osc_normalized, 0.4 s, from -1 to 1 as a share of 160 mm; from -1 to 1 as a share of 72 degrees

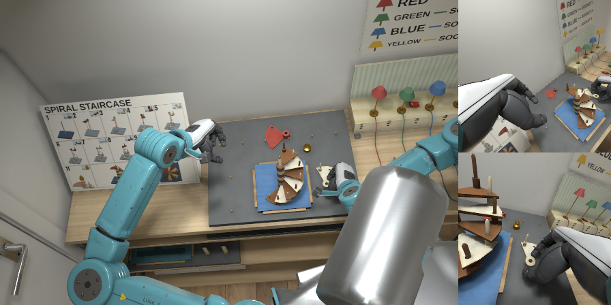R 442 -55 840, 25 32 -91, 79 -61 0, 16, tips 15 25 124, 16 69 125, 6 44 74. L 502 208 1079, -14 -31 -94, -91 43 0, 16, tips 15 -25 124, 15 -69 125, 6 -44 74. Base. Camera -28 191 1953, 51 0 -86, -24 -96 -14

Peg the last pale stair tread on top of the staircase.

[0.002, 0.000, -0.009, 0.000, 0.000, 0.000, 0.76, -0.001, 0.033, 0.000, -0.006, -0.030, 0.000, 0.000, 0.000, 0.000, 0.000, 0.000, 0.000, 0.000, 0.000, 0.000, 0.66, 0.000, 0.000, 0.000, 0.000, 0.000, 0.000, 0.000, 0.000, 0.000, 0.000, 0.000, 0.000]
